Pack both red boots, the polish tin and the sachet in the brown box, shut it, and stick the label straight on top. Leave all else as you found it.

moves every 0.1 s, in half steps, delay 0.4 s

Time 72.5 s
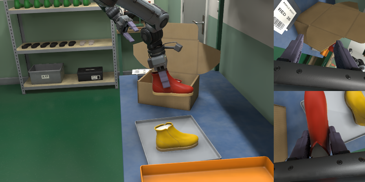C524 R525615534528596496485500401043e475514474 L493595669557553438536415461068e400517748

R489496610500516500500e590514616
R491496611500518500500e595486628
R489500610500518500500e592466637
R488504603500518500500e572464638
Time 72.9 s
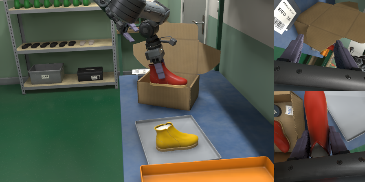C524 R523615559526596493473500404043e490529491 L493595669557553438536415461068e400517748

R488516582500514500500e545474615
R491526559500510500500e525484586
R496518529e511490547
R499504511e503496515
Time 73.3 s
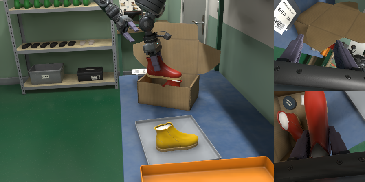C524 R521615583526596490461500408043e510528518 L493595669557553438536415461068e400517748

hold
hold
R500528500500500500500e502498510
R500558500e498508517
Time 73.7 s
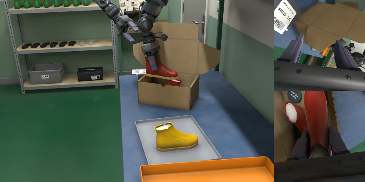C524 R520619594525596488456500410043e517524537 L493595669557553437536415461068e400517748

R498574499e491526513
R499580497e482540508
R501582498e477548506
R500580500
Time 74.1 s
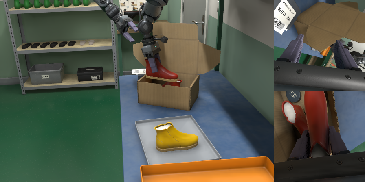C524 R520623594525596488456500410043e517524538 L493595669557553437536415461068e400517748

R498566499
R499546497
R501534498
R500526500
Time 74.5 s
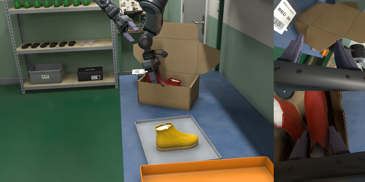C524 R520641594524596487456500410043e514531541 L493595669557553437536415461068e400517748

R500514500
hold
hold
hold
